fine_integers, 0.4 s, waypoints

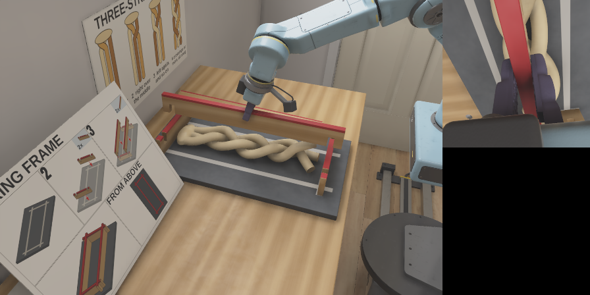R 615 348 139, 24 -2 -97, -1 -100 1, 13. Base. Camera 389 1152 687, 27 -74 -62, -94 -35 0
61541,34773,13949,31033,-163,3777,1349,0,0,0

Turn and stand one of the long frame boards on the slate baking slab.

61611,41801,12983,31039,-52,3802,0,0,-5,0
